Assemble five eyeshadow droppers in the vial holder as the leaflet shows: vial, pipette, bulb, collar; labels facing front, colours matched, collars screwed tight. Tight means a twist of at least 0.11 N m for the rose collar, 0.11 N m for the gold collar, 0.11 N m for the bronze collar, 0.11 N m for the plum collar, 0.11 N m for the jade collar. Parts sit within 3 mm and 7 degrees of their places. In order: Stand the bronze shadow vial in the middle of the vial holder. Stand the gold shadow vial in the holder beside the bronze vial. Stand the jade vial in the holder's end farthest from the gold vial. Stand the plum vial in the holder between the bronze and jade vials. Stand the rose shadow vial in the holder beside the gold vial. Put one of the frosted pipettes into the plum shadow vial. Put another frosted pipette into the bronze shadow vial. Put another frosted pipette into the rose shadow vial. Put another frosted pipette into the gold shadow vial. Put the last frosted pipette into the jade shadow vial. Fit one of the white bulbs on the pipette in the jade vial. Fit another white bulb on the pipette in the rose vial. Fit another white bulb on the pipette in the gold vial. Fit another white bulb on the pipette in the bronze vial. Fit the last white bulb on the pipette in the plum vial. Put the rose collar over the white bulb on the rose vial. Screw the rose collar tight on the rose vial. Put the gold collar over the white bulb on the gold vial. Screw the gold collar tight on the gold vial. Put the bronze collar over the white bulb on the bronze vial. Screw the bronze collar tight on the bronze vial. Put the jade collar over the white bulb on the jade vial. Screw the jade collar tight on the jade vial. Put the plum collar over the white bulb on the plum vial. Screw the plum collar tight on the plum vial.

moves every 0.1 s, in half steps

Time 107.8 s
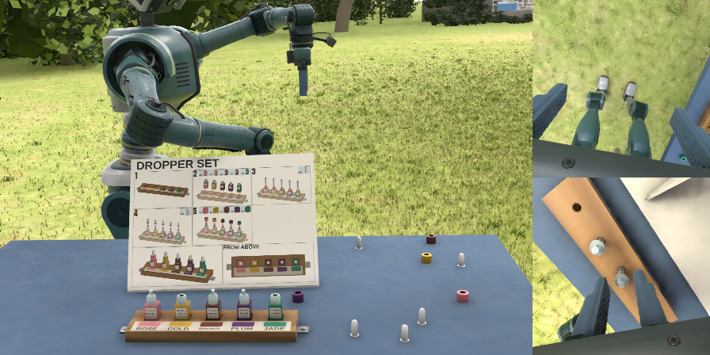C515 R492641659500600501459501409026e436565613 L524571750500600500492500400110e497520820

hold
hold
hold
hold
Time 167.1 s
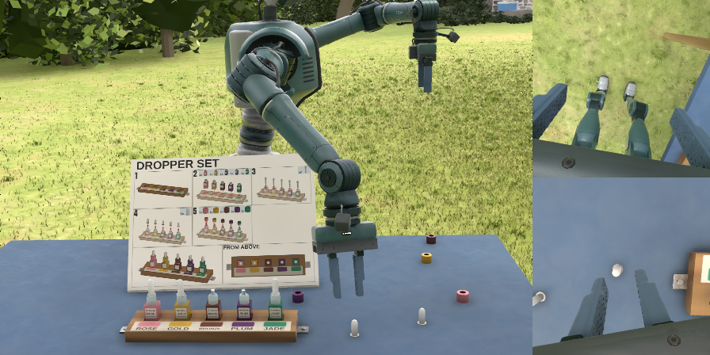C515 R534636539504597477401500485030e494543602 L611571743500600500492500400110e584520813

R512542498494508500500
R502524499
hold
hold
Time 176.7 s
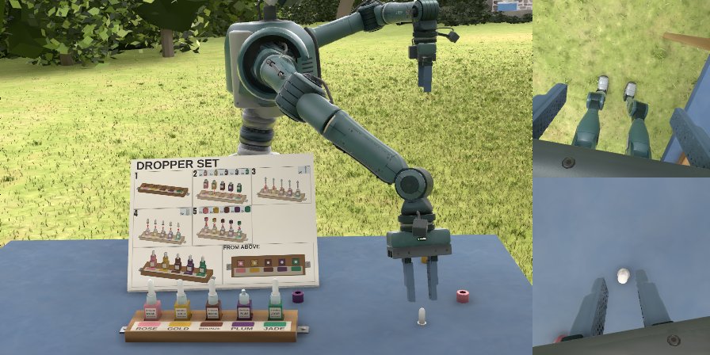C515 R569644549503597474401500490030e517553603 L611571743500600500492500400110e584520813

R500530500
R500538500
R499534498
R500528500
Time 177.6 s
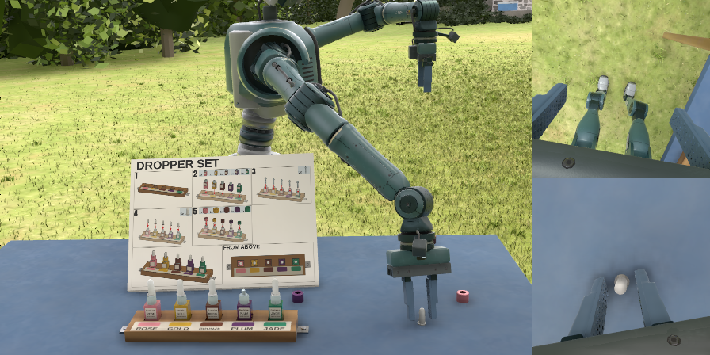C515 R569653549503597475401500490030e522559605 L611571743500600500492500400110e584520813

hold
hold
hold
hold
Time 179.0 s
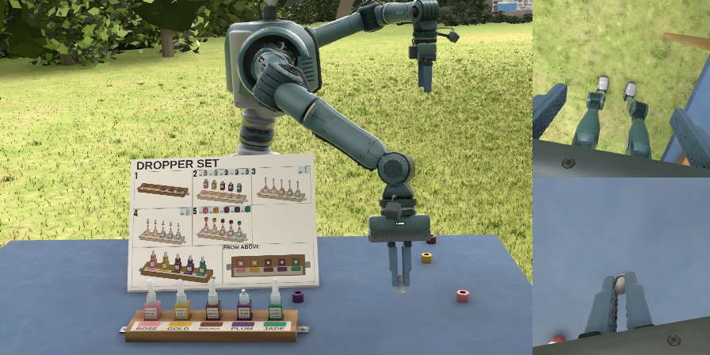C515 R559636549499596474400500504010e503546601 L611571743500600500492500400110e584520813

R376456508503544500500
R370464507501550502500
R370470507501552502500e415466520
R367474507501552502500e418470524
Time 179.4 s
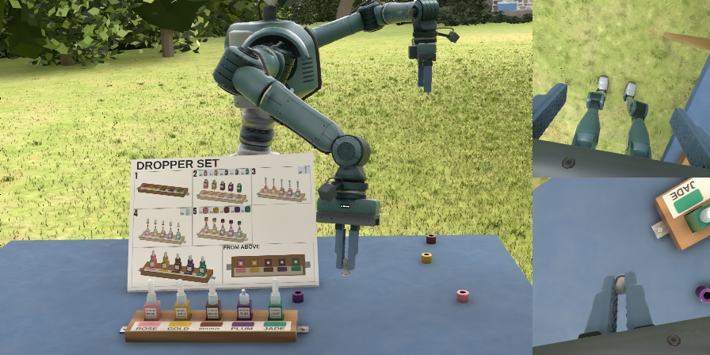C515 R530627551490597476408500540010e483537604 L611571743500600500492500400110e584520813

R367478507501552502500e422474529
R366484503500548500500e434470530
R369488500500544500500e445472528
R376500495500538500500e455482525
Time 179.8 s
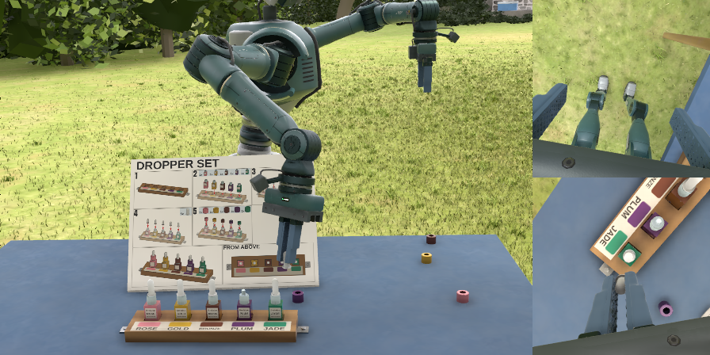C515 R502623552482597481428500569010e469531610 L611571743500600500492500400110e584520813

R393512494500530500500e466496518
R424524493500520500500e481510508
R455532496501512502500e499512498
R480532498501506502500
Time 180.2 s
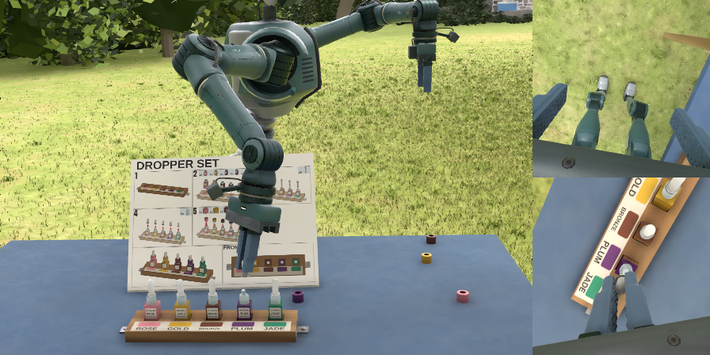C515 R485627551479597485440500580010e464532613 L611571743500600500492500400110e584520813

R492526499
R497514500500502500500
hold
hold
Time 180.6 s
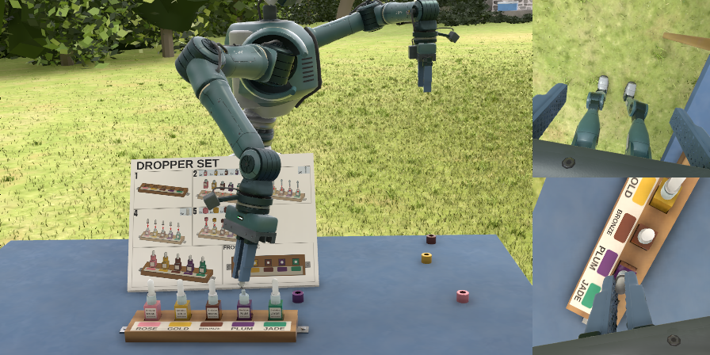C515 R484631551479597485442499581010e466533612 L611571743500600500492500400110e584520813

hold
R502502499498500501500
R503504500
R504508502500500503500
R503510500
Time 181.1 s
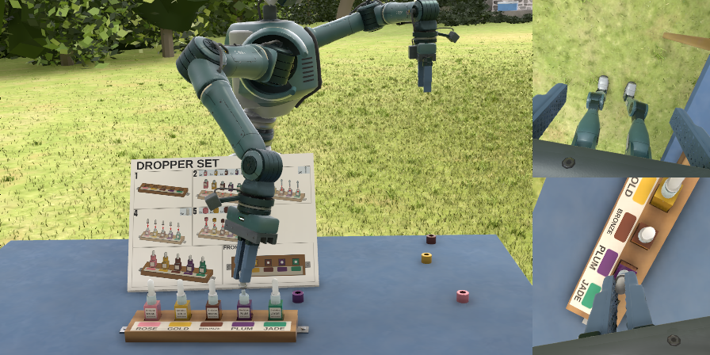C515 R485632551478596485442499581010e466533611 L611571743500600500492500400110e584520813

R502512499498500501500
R500512500
R500510500
R500508500
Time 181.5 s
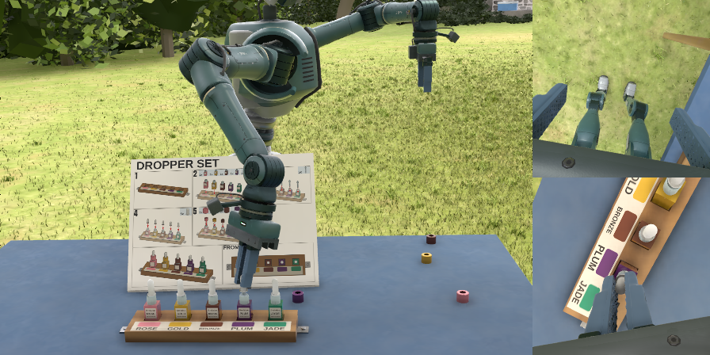C515 R485634551477596484442500581010e468534610 L611571743500600500492500400110e584520813

R500508500
R500510500
R500510500
R500508500
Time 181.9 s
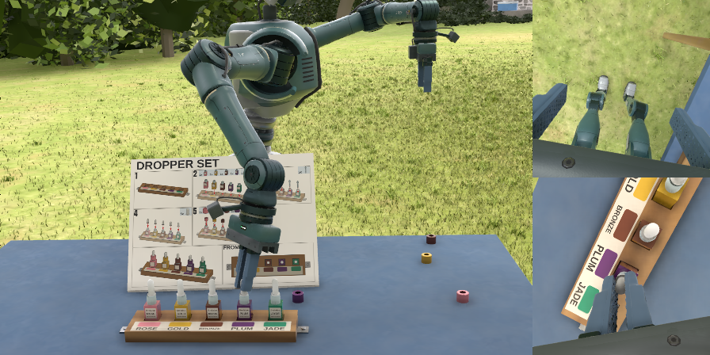C515 R485636551477596484442499581010e469535610 L611571743500600500492500400110e584520813

hold
hold
R500502500
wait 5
R500502500500500500514
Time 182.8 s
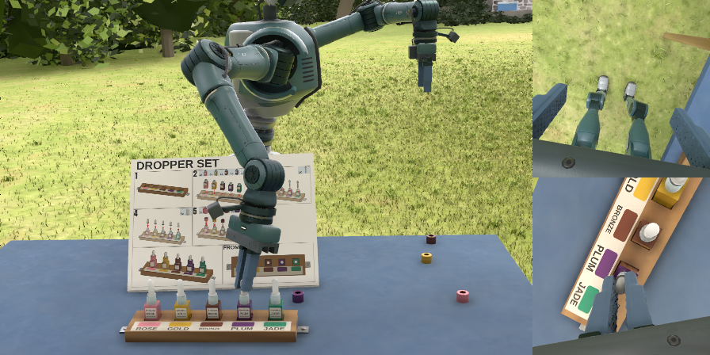C515 R485636551477596484442500581010e469535610 L611571743500600500492500400110e584520813

hold
hold
hold
R500498500500500500506
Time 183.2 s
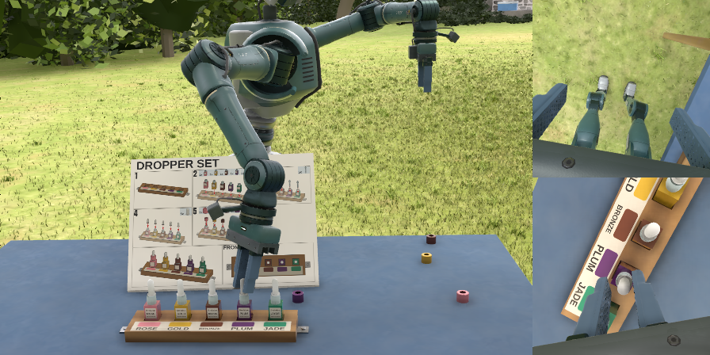C515 R485636551477596484442500581024e469535610 L611571743500600500492500400110e584520813

R500482500
R498460501
R504444502500496500500
R513440503500490500512
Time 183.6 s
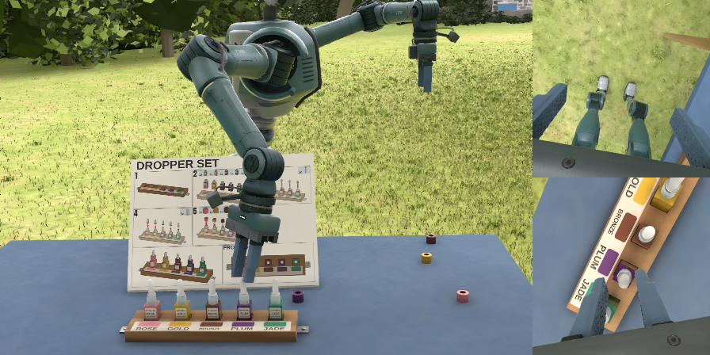C515 R485629551477596484441500581030e466531612 L611571743500600500492500400110e584520813

R528450505498484501500
R547464510500480503500e497486505
R574480514498468504500e507498496
R596492518497456503500
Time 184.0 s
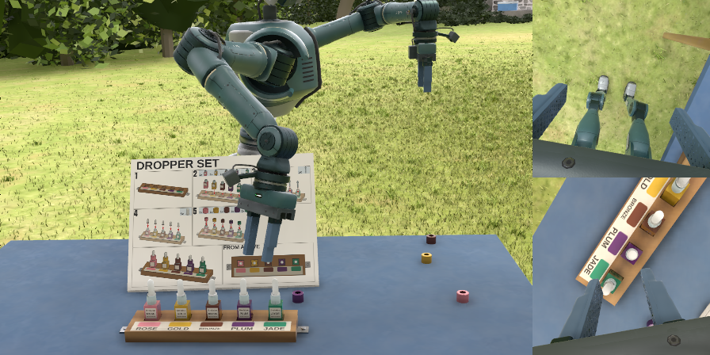C515 R495621553479596479429499570042e465528613 L611571743500600500492500400110e584520813

R609504521495444504500
R612512521494436502500
R609516521494430502500
R606516521493428501500e527516485
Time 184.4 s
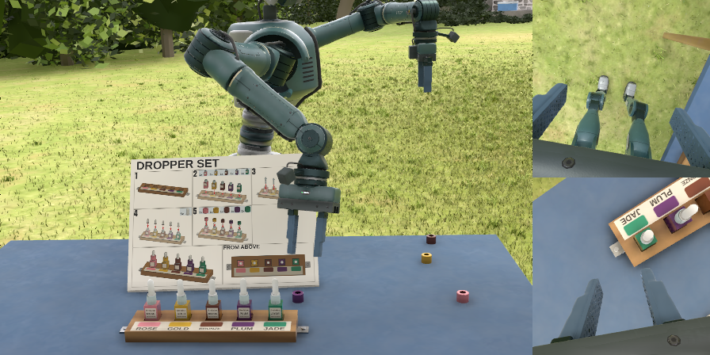C515 R518622557489594468405499533042e472529609 L611571743500600500492500400110e584520813

R603518520493426501500
R602520519492424499500
R599520519492424499500
R598520520493424498500
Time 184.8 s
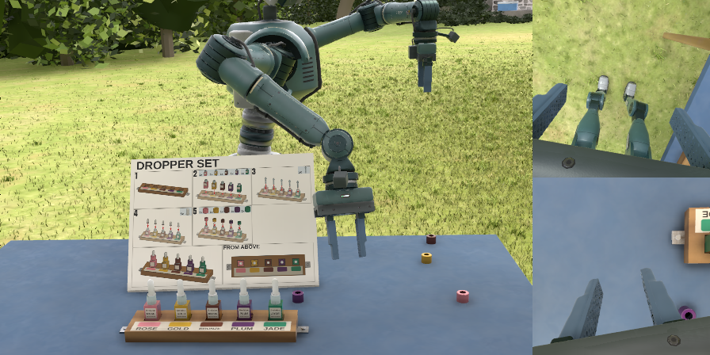C515 R539627561508592462402499478042e478532606 L611571743500600500492500400110e584520813

R598520520495426497500
R599522519493426495500
R600522520493426495500
R603522520495426494500
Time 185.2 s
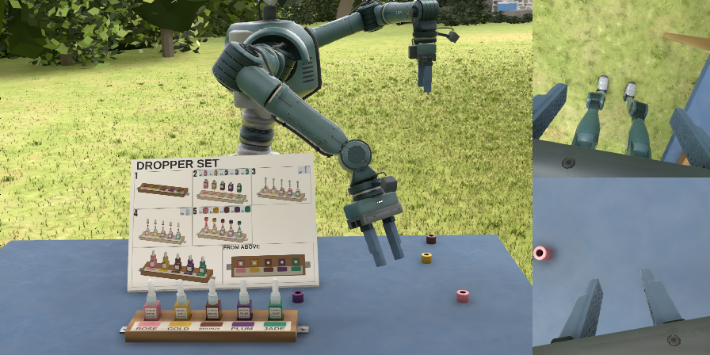C515 R560631565530590469428500431042e487537603 L611571743500600500492500400110e584520813

R606522521496428493500
R609522524496432493500
R609526524496438495500
R606532523498444494500
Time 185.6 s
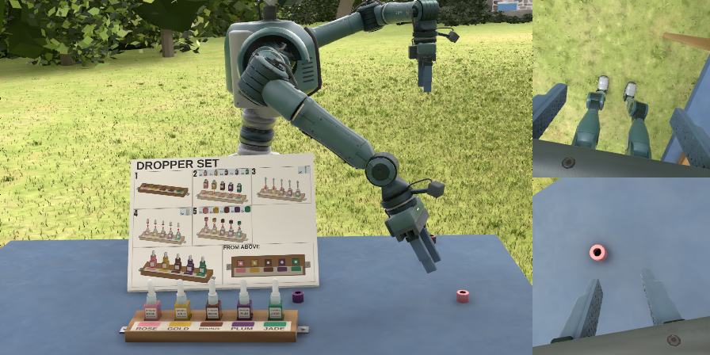C515 R582636570545588485468500405042e500545601 L611571743500600500492500400110e584520813

R585540520499458496500
R557544515497472497500
R531538508499484498500
R513528503499490498500e528518505
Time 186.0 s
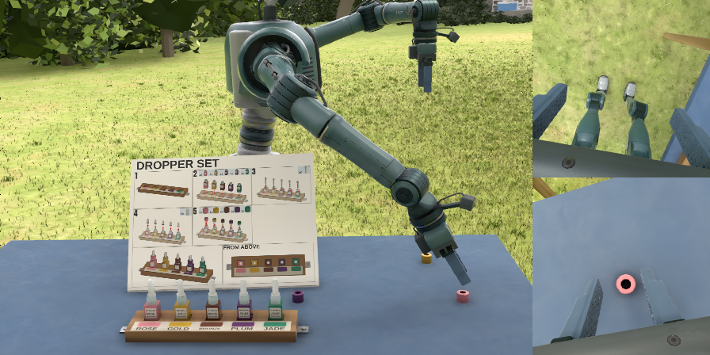C515 R596645573549587496491500400042e513554603 L611571743500600500492500400110e584520813

R503516500
hold
hold
hold
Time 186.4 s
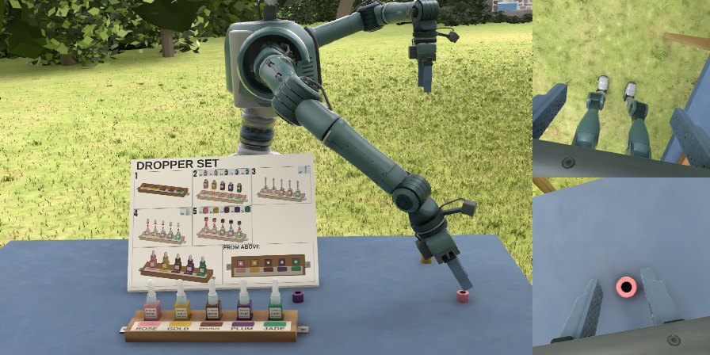C515 R596647573550587496493500400042e515555603 L611571743500600500492500400110e584520813

R499512498
R497524497
R499530498
R499526498
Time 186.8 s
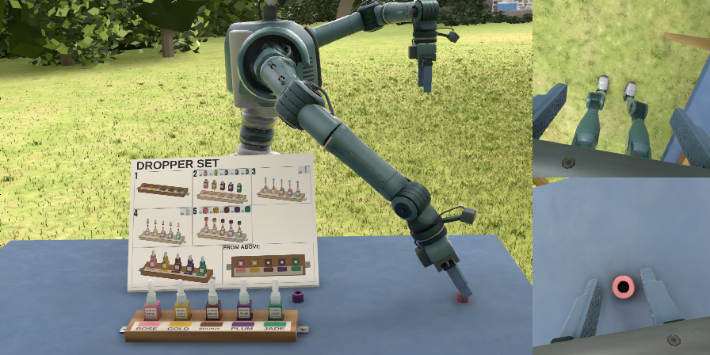C515 R596651573550587496493500400042e517557604 L611571743500600500492500400110e584520813

R500520500
R500514500
R500508500
hold
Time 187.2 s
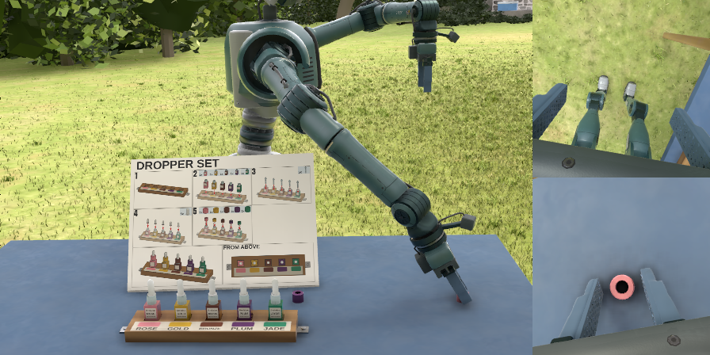C515 R596654573550587496493500400042e518559605 L611571743500600500492500400110e584520813

hold
R500500500500500500472
hold
hold
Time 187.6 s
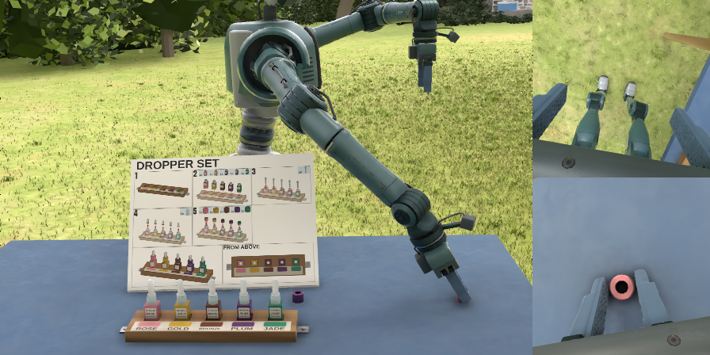C515 R596654573550587496493500400025e518559605 L611571743500600500492500400110e584520813

hold
hold
hold
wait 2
R500480500500502500500
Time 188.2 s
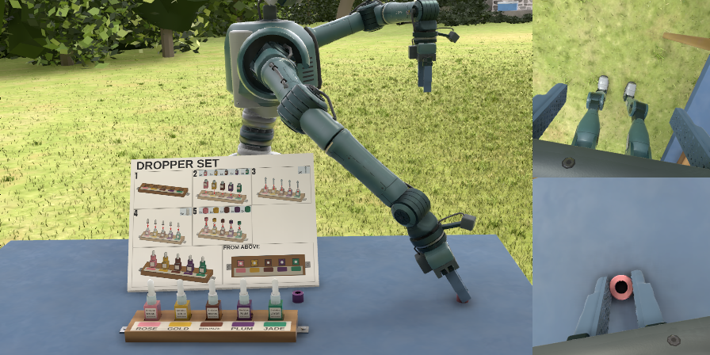C515 R596654573550587496493500400023e518559605 L611571743500600500492500400110e584520813

R496458498500504500500
R484438493500510500500
R468432490500518500500
R446432483502526499500
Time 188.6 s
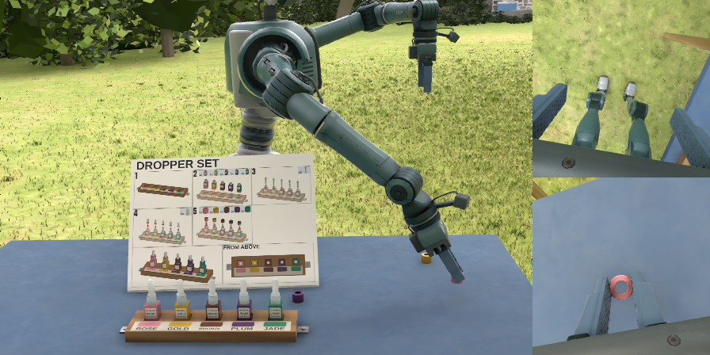C515 R592641571549587491483499401023e511551602 L611571743500600500492500400110e584520813

R425440476502532499500
R406452469501540502500
R398460466500546500500
R392470465500552500500
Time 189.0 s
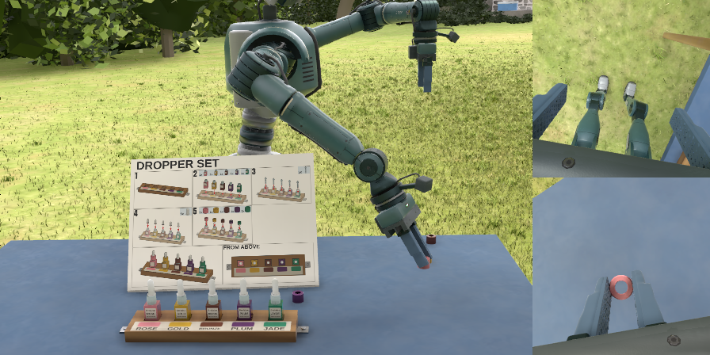C515 R572631565545586477455500411023e493541602 L611571743500600500492500400110e584520813

R389476465502558499500e426466515
R389478468502562499500
R389480470500564500500
R389482473501566502500
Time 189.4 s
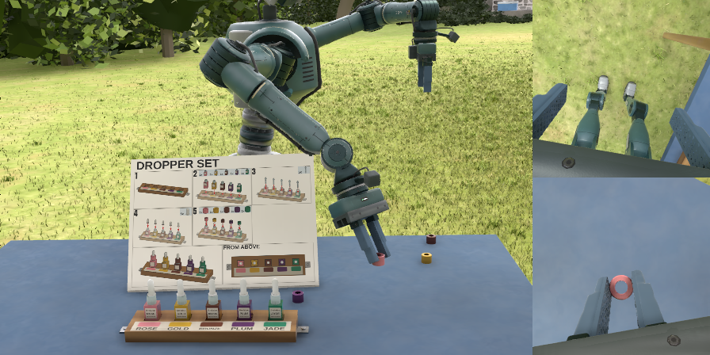C515 R548626558531586460421500439023e479534606 L611571743500600500492500400110e584520813

R391484476500566500500
R390486478500568500500
R391486479500568500500
R391488482503568500500e461496519
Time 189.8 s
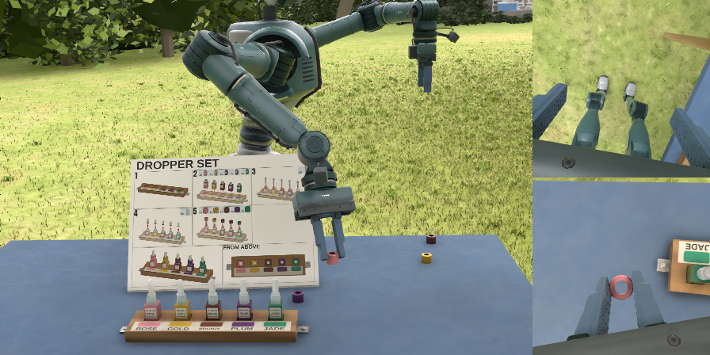C515 R525623554509587451401500483023e470530610 L611571743500600500492500400110e584520813

R391488485500568500500
R392490486500568500500
R390490488500568500500
R387490490501568502500
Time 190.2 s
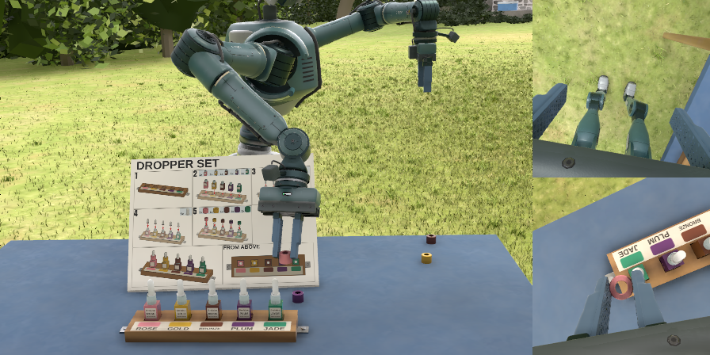C515 R502621551484587453405501532023e463529614 L611571743500600500492500400110e584520813

R386492491501566502500
R386494494500562500500e478502514
R384494498500562500500
R382496503500558500500
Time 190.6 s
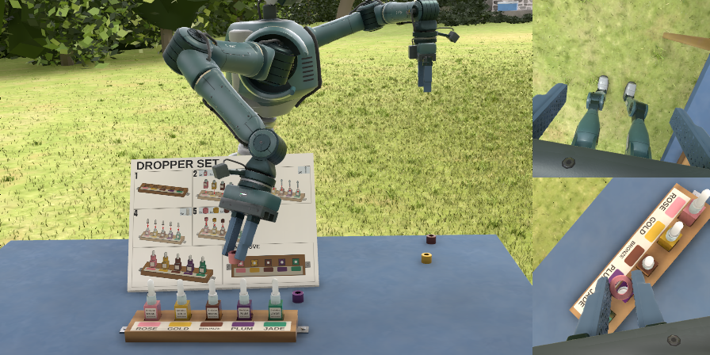C515 R481620550467587463426500567023e459528617 L611571743500600500492500400110e584520813

R382498505500556500500
R380500509500552500500e477504516
R380504512500546500500e476508518
R383512512500538500500e477512516
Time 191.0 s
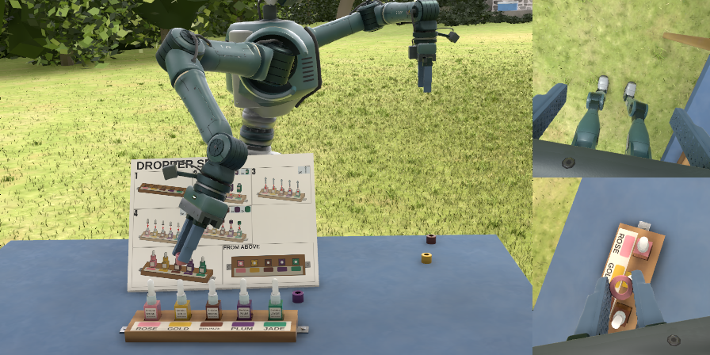C515 R453620553455587479459500591023e454529620 L611571743500600500492500400110e584520813

R392520512500532500500e480518514
R424524509501522502500e488522507
R457524505501512502500
R484518503
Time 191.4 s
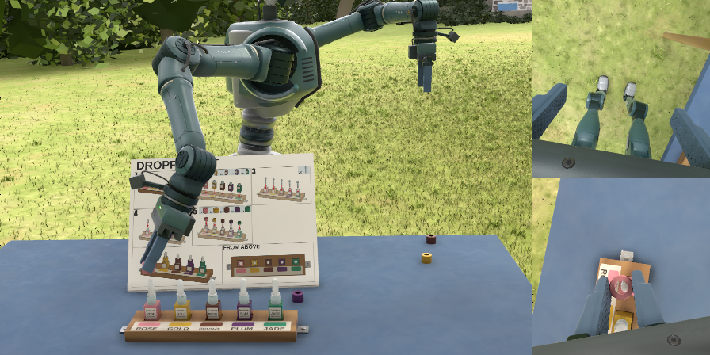C515 R439625554452587486472500596023e452533622 L611571743500600500492500400110e584520813

R496512501500502500500
hold
hold
hold
R500502500
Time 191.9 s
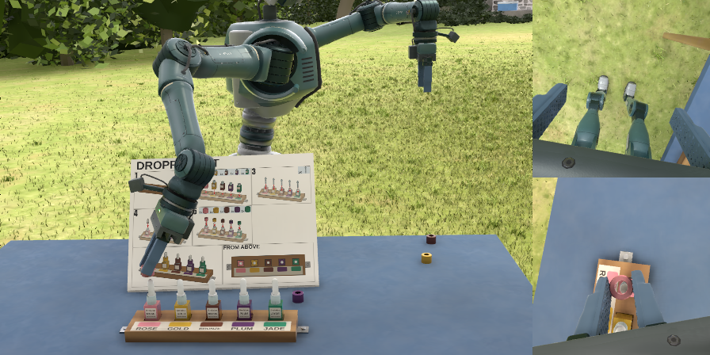C515 R439626554452587487473500596023e452534621 L611571743500600500492500400110e584520813

R502506499
R503510500
R503512500
R503512500
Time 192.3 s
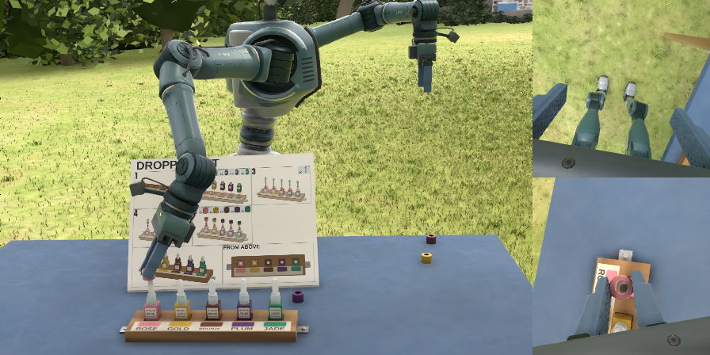C515 R439628554452587486473500596023e452535621 L611571743500600500492500400110e584520813

R500512500
R500512500
R500512500
R500512500
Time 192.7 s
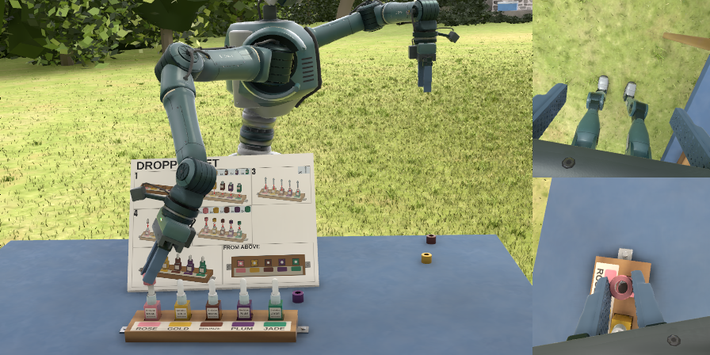C515 R439630554452587487473500596023e453536620 L611571743500600500492500400110e584520813

R500512500
R500512500
R500512500
R500512500
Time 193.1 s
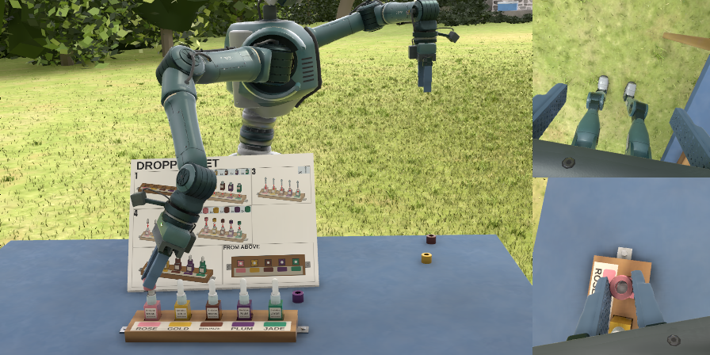C515 R439633554452587486473500596023e454538619 L611571743500600500492500400110e584520813

R502512499
R500516500
R500514500
R500510500
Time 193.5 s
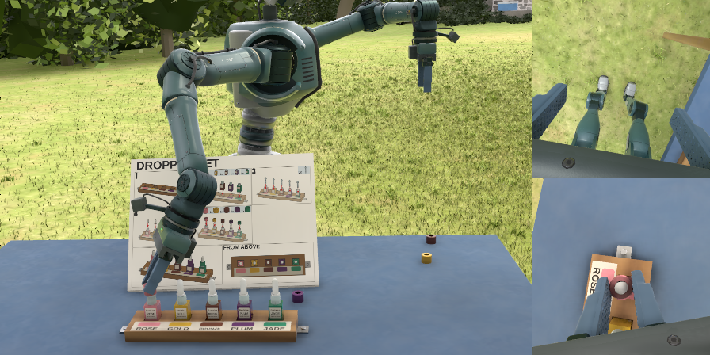C515 R439636554452587487473500596023e454540619 L611571743500600500492500400110e584520813

R501510502
R500512500
R500512500
R500508500
